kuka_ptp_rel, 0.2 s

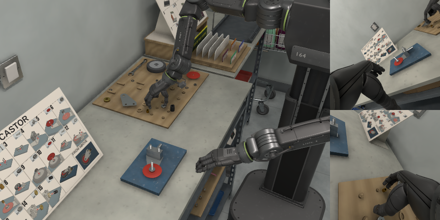R joints 76 100 -122 111 21 -43 102, 321 -546 56, -1 1 -100, 68 -73 -1, 53, tips 13 8 104, 20 73 105, 5 73 105, -8 33 56, -18 32 50. L joints 73 1 -100 55 101 -19 -23, 588 -168 117, 12 -27 -96, -41 87 -29, 81, tips 13 10 103, 18 -89 104, 3 -90 105, -11 -90 102, -24 -88 86. Torso joints 836. Base. Camera 1316 101 938, -68 -41 -61, -52 85 0

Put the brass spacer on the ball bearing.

R: PTP_REL {A1 -4.78, A2 0.74, A3 4.65, A4 -5.53, A5 4.92, A6 14.58, A7 -16.17}
R: GRIP(29.7)
R: SET_thumb({thumb_x -0.1, thumb_y 8.4, thumb_z -0.1})
R: SET_index({index_x 0.0, index_y -8.9, index_z -0.2})
R: SET_middle({middle_x 0.0, middle_y -7.5, middle_z 0.0})
L: PTP_REL {A1 -0.09, A2 -0.03, A3 0.14, A4 -0.14, A5 0.11, A6 -0.09, A7 -0.25}
